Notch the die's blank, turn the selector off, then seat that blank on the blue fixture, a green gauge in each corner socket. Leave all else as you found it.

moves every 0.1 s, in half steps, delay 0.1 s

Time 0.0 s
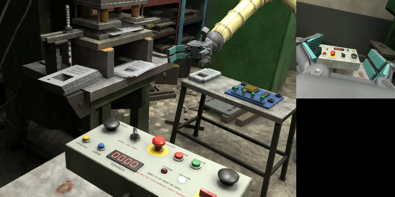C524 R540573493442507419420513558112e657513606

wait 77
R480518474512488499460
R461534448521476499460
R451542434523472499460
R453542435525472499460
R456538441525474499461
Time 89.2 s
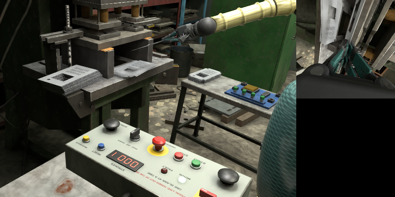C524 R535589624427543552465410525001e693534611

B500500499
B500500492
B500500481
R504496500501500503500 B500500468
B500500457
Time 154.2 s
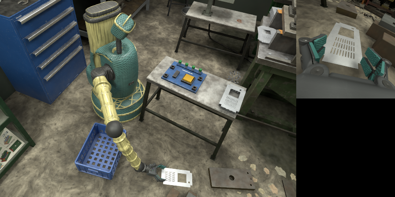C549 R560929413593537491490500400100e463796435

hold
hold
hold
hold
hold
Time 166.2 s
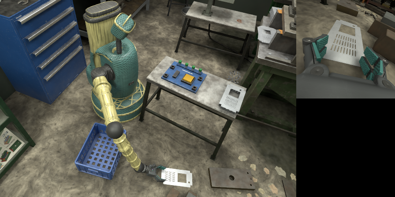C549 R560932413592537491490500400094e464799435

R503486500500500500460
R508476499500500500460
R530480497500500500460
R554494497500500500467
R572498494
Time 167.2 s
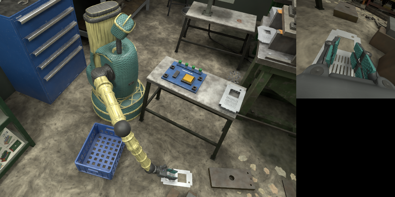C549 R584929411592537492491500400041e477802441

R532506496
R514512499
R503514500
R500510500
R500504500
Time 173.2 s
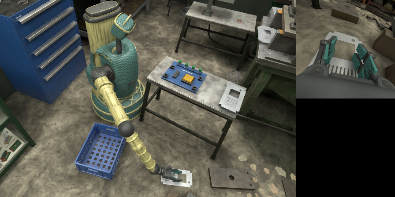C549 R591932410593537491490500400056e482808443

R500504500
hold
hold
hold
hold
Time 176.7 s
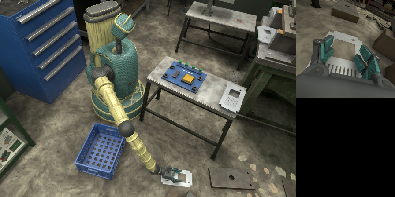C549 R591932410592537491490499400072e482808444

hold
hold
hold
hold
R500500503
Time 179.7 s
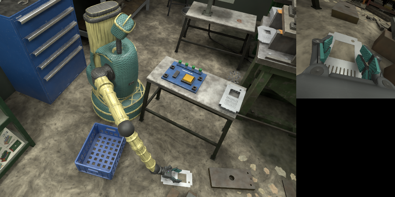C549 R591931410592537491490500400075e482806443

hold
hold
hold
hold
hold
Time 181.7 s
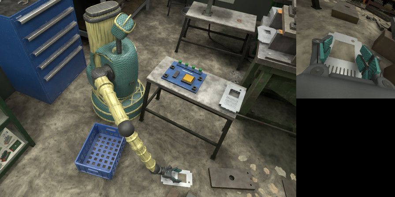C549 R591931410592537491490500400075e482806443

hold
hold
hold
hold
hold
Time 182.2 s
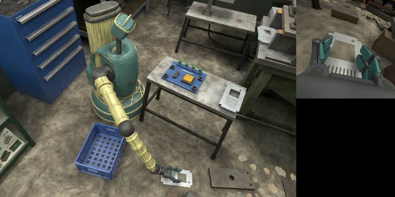C549 R591931410592537491490500400075e482806443

hold
hold
hold
hold
hold
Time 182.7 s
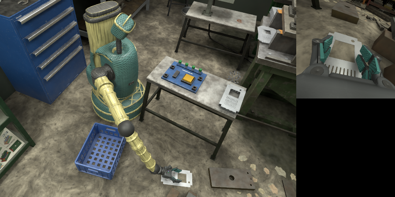C549 R591931410592537491490500400075e482806443

hold
hold
hold
hold
hold
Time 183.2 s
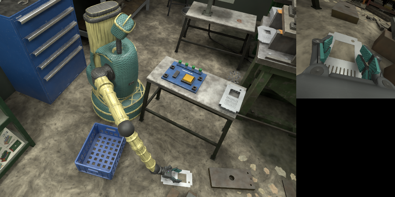C549 R591931410592537491490500400075e482806443

hold
hold
hold
R483492501501500498537
R463486502
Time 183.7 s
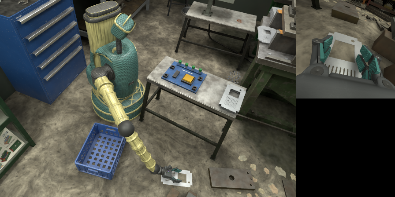C549 R591931410592537491490500400075e482806443

R441490504
R427502508500500497500e462484480
R418506505
R420506507500500497500
R422504506
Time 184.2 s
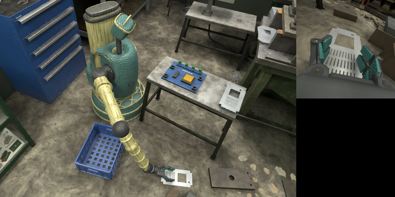C549 R573930412593536490490500401097e469801437

R432506507500498497500
R456508504
R479512500
R494512500500500500500
R498510499
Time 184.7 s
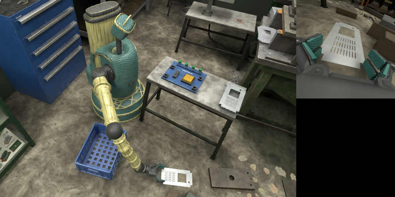C549 R561932413594534491490500400112e463801435

R500506500
hold
hold
hold
hold
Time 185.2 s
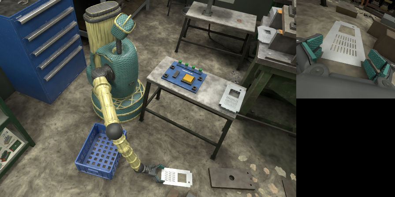C549 R560933413594534491490500401112e463802435

hold
hold
hold
hold
hold
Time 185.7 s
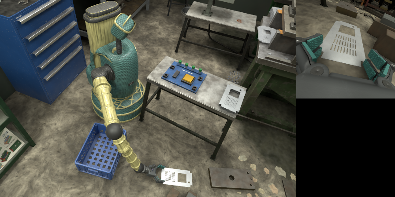C549 R560933413594534491490500401112e463802435

hold
hold
hold
hold
hold
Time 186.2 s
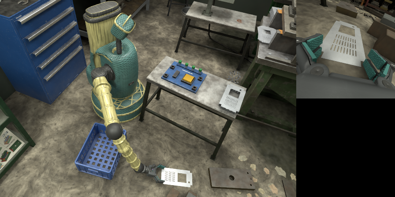C549 R560933413594534491490500401112e463802435

R503500500500500500493
R507498501
R516498500
R524500500
R534500495500498500500
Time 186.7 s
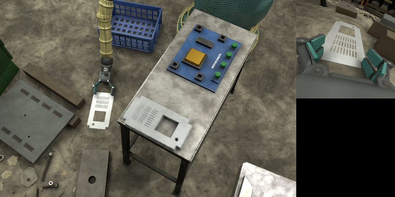C564 R413927472489534407401500512105e436796570

R494500458e511512468
R492500454500498500500e514510465
R493500455500496500500
R491500455
R491500455500498500500
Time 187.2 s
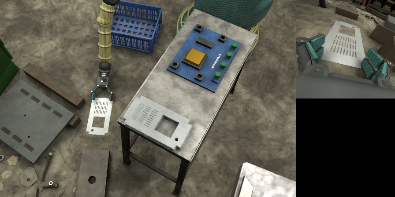C564 R411927461491534406400500509105e439799562

R491500455500498500500
R492500457500496500500
R493500452
R492500454500498500500
R492500457499498502500
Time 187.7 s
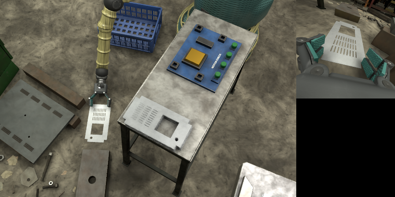C564 R408927448494535406400500506105e443804553

R492500457499498502500
R491500458500498500500e520518467
R493500455500498500500
R496500473
hold
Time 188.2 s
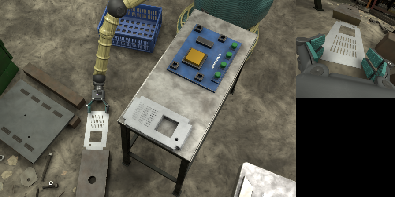C564 R406927436497534406400500503105e448808546

hold
hold
hold
hold
hold
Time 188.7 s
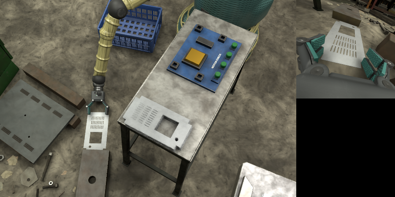C564 R406927436497534406400500503105e448808546

hold
hold
hold
hold
hold
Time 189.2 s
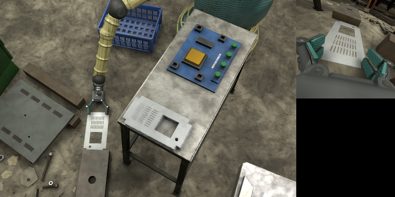C564 R406927436497534406400500503105e448808546

hold
hold
hold
hold
hold
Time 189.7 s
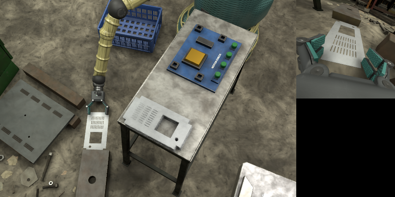C564 R406927436497534406400500503105e448808546

hold
hold
hold
hold
hold
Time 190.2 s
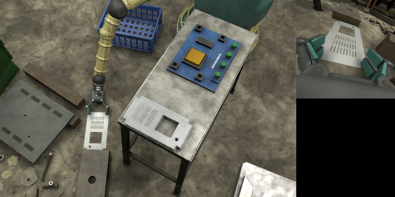C564 R406927436497534406400500503105e448808546

hold
hold
hold
hold
hold
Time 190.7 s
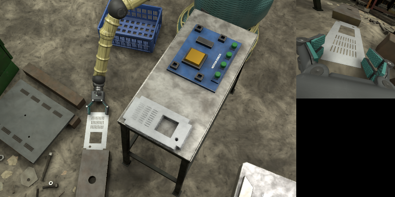C564 R406927436497534406400500503105e448808546

hold
hold
hold
hold
hold
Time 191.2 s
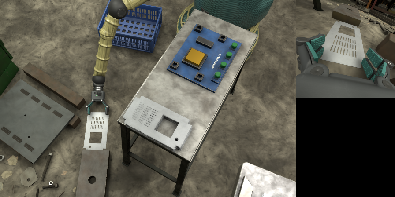C564 R406927436497534406400500503105e448808546

hold
hold
hold
hold
R500500494
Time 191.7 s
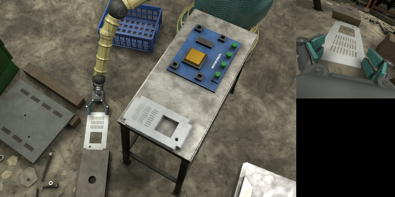C564 R406927436497534406400500503105e448808546

R498500490
R499500489
R500500487
R499500486
R500500484
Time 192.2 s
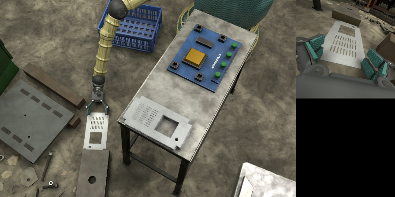C564 R405927435497535406400500503107e448809546

R499500486
hold
hold
hold
hold
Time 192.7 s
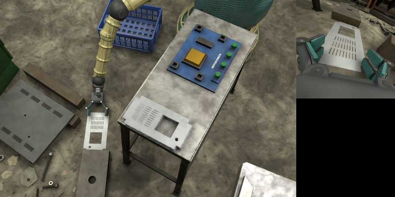C564 R405927433497535406400500503105e449809545

hold
hold
hold
hold
hold
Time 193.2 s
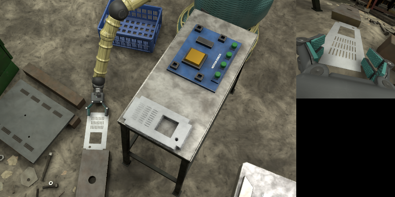C564 R405927433497534406400500503105e449809545

hold
hold
hold
hold
hold
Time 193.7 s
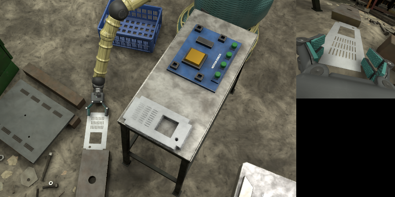C564 R405927433497534406400500503105e449809545

hold
hold
hold
hold
hold
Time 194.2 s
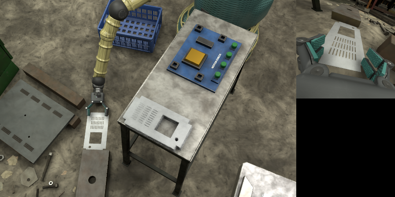C564 R405927433497534406400500503105e449809545

hold
hold
hold
hold
hold
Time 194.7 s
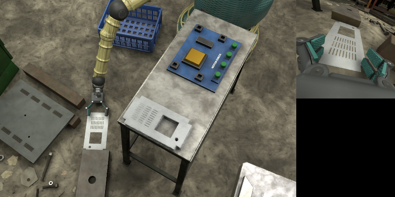C564 R405927433497534406400500503105e449809545

hold
hold
hold
hold
hold
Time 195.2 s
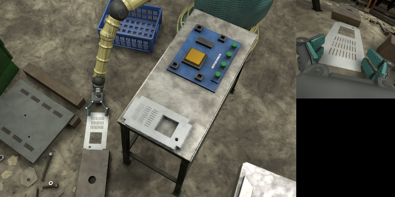C564 R405927433497534406400500503105e449809545

hold
hold
hold
hold
hold
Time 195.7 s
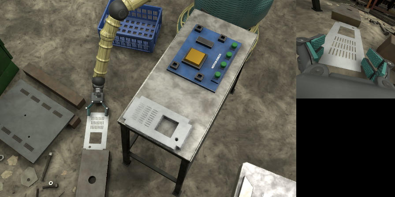C564 R405927433497534406400500503105e449809545

hold
R502502501
R500502506
R501502508
R501502508
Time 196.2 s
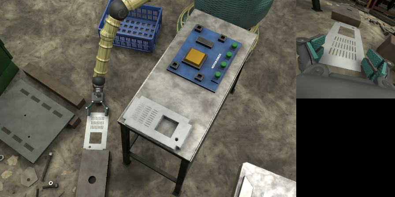C564 R405927434497534406400500504105e448809545

hold
hold
R499502504
hold
hold
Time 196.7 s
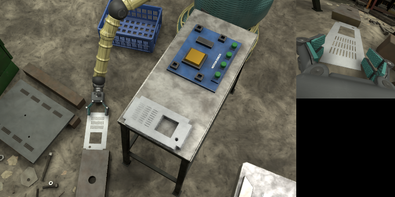C564 R405927434497534406400500504105e448809545

R500502503
hold
hold
hold
hold
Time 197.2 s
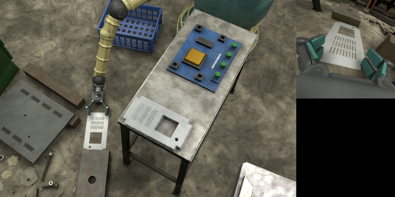C564 R405927434497534406400500504105e448809546

hold
hold
hold
hold
hold
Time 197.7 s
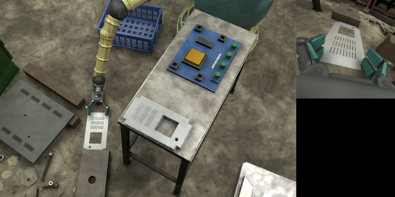C564 R405927434497534406400500504105e448809546

hold
hold
hold
hold
hold
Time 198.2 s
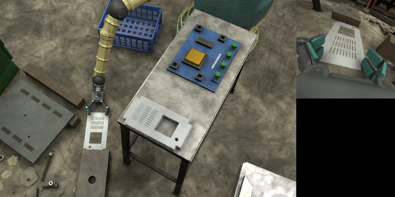C564 R405927434497534406400500504105e448809546

hold
hold
hold
hold
hold
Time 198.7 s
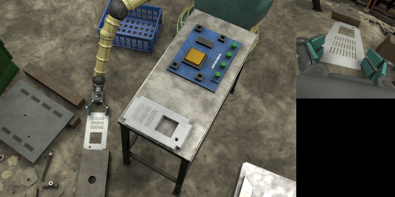C564 R405927434497534406400500504105e448809546

hold
hold
hold
hold
hold
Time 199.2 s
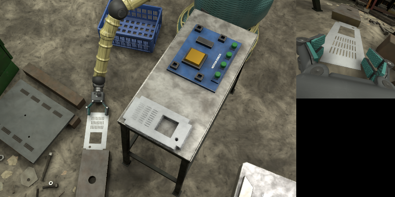C564 R405927434497534406400500504105e448809546

hold
hold
hold
hold
hold
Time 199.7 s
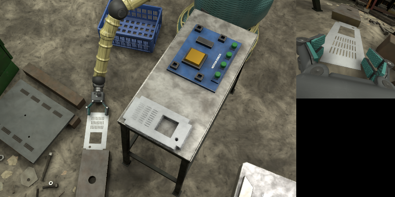C564 R405927434497534406400500504105e448809546

hold
hold
R500502503500500500504
R502500507497500500500
R501498511492500501500
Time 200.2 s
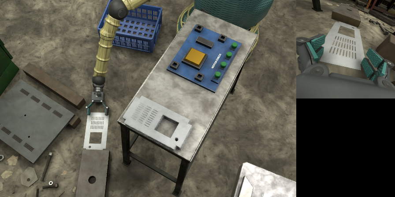C564 R405927434497534406400500504105e448809546

R500498513489500501500
R501502511489500501500
R502502507492500501500
R500502503
hold
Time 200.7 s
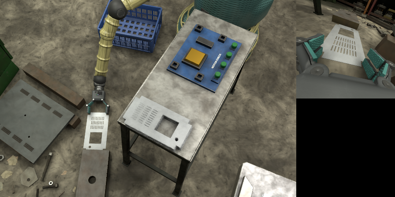C564 R406927437496526403400500504109e447813549

hold
hold
hold
hold
hold
